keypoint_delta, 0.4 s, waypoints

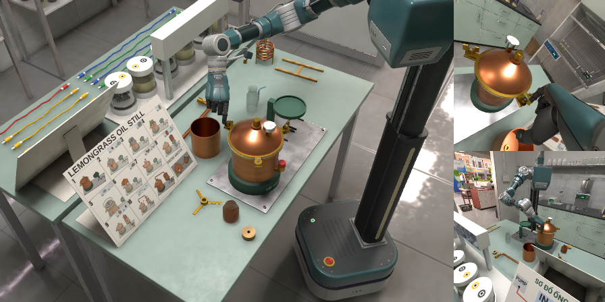R -23 1028 1150, 0 100 1, 5 1 -100, 42, tips 15 8 125, 15 86 125, 6 43 74, -10 40 66, -21 39 60. Base. Camera 1250, -1 73 69, 100 1 0

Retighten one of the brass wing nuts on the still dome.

R505501518501500489500499510t500500500i500499501m500500499r500500500l500500500 B500500501
